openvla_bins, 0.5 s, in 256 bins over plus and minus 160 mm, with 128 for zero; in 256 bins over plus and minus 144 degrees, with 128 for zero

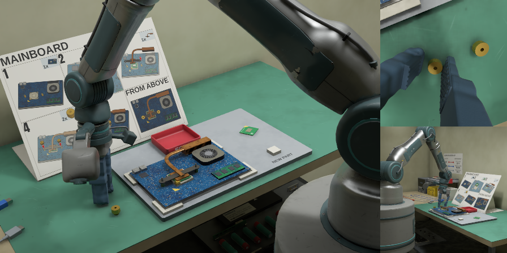R -191 153 1165, 4 94 34, -6 34 -94, 27. Camera 710, -5 -87 -49

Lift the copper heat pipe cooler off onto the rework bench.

127 110 118 128 128 128 77
